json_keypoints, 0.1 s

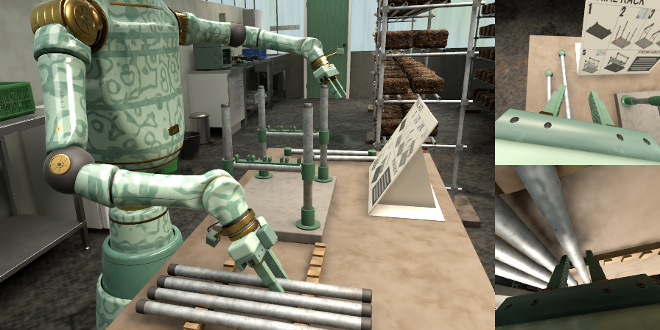R 512 -331 29, 53 0 -85, 1 100 0, 32. L 560 537 265, 56 -15 -81, -26 -97 0, 44. Base. Camera 662 -987 483, -28 91 -30, 96 28 -4
{"right": {"points": [448.5, -330.9, 131.4, 511.3, -357.5, 29.3, 511.8, -305.1, 29.4]}, "left": {"points": [493.0, 555.2, 362.5, 552.1, 506.2, 264.9, 568.7, 568.5, 264.9]}, "base": [0.0, 0.0, 0.000]}

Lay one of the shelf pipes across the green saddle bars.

{"right": {"points": [449.9, -331.3, 127.8, 512.8, -358.0, 25.8, 513.4, -305.6, 25.9]}, "left": {"points": [492.9, 555.3, 362.4, 552.1, 506.2, 264.8, 568.7, 568.5, 264.8]}}
